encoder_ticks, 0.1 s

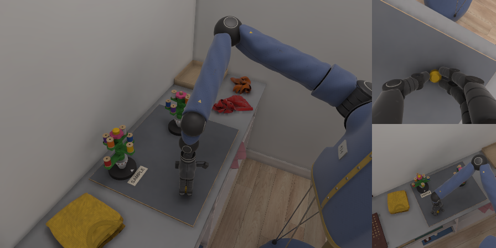R joints 107 22 -122 112 -61 6 80, 675 -47 31, 0 2 -100, -12 99 2, 19, tips 0 -21 176, 15 21 178, -15 21 177. Torso joints 625. Base. Camera 595 651 987, 10 -75 -65, -98 -17 4
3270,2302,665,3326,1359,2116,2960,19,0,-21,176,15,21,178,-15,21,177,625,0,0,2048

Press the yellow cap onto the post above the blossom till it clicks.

3275,2304,668,3329,1356,2120,2962,5,0,-16,174,15,17,176,-15,17,176,625,0,0,2048
